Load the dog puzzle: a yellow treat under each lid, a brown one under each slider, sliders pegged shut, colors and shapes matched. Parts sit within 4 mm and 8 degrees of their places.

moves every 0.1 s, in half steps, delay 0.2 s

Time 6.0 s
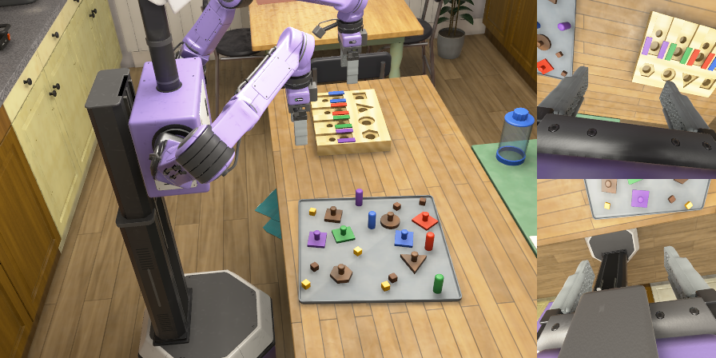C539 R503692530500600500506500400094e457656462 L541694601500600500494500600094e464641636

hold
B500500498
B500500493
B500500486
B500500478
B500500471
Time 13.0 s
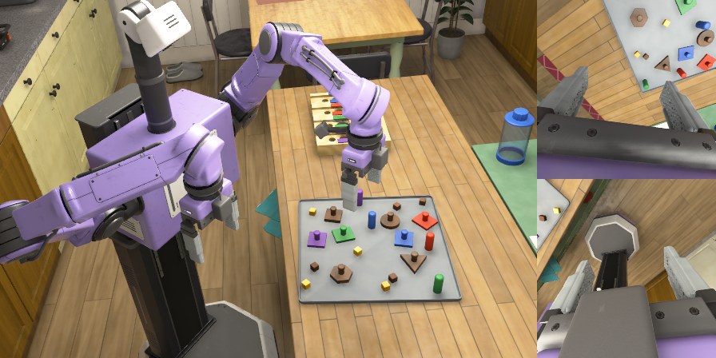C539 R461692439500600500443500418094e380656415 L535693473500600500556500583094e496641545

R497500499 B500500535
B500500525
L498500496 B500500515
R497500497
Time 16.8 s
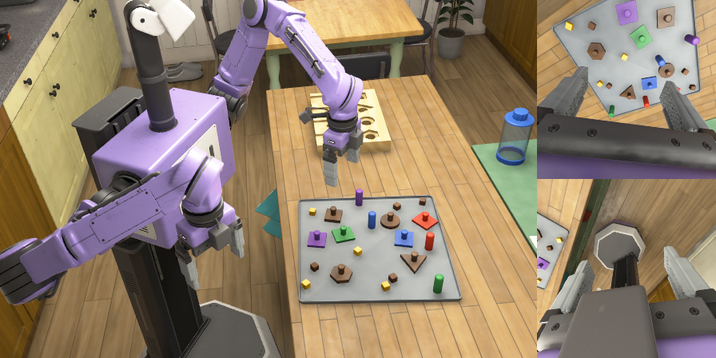C539 R460692420501600501425501433094e384669405 L527710510500600500557500582094e486633580

hold
hold
hold
L506518496500504500500
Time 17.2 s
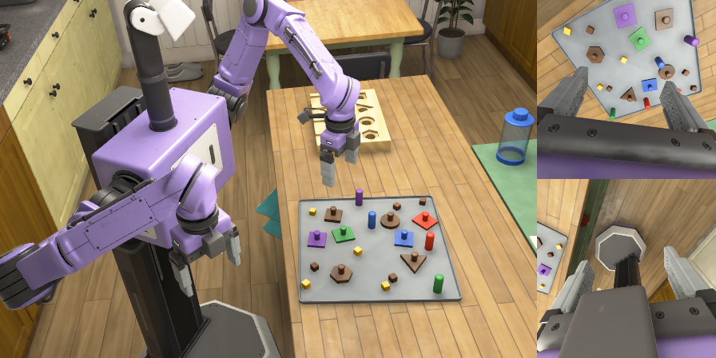C539 R458692417500600500423500437094e383671405 L526711511500600500559500581094e486633582

L511542492500508500460
L517572488500514500460
R502500501 L523592484499518502460e551532473
L527606482500522500471e558540468
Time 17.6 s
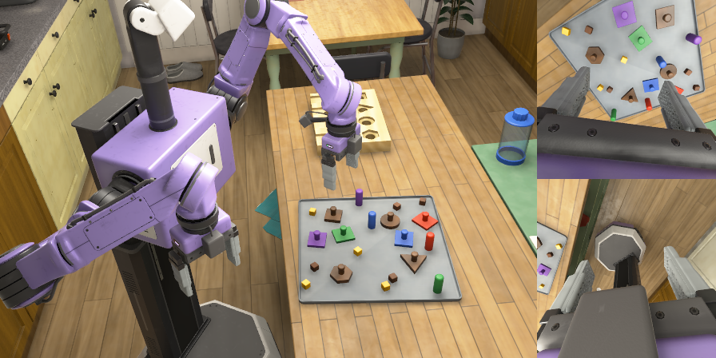C539 R458692417500600500423500436094e383671405 L527715510500600500561500579074e487633581

L527612480500522500500
L528614478500522500500
L528614478498522499500
L527608482498522499500
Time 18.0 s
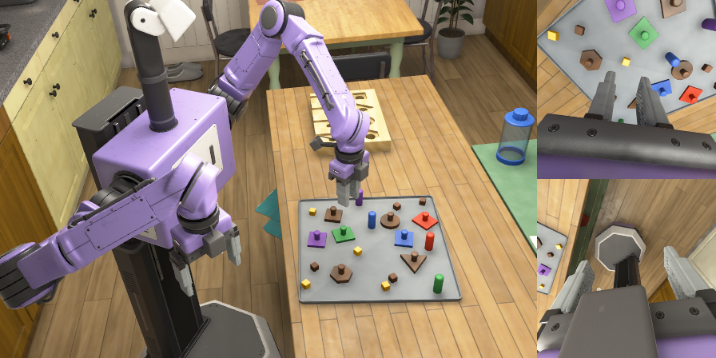C539 R458692417500600500423500436094e383671405 L531732507500600500570500571030e496639575

L524596483498522499500
L519576487498520499500
L513554491498516499500
L507532495
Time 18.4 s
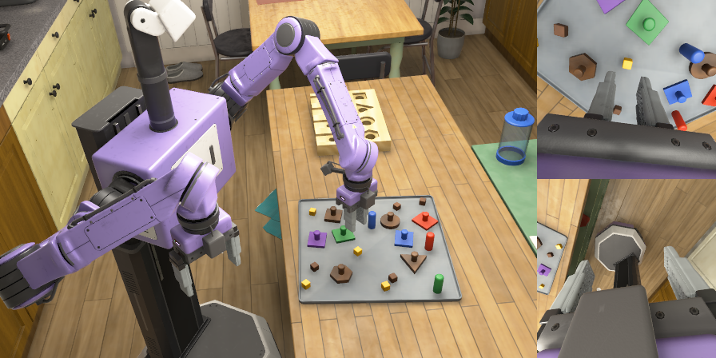C539 R458692417500600500423500436094e383671405 L536750504499600500579500561030e505648568

hold
hold
hold
hold
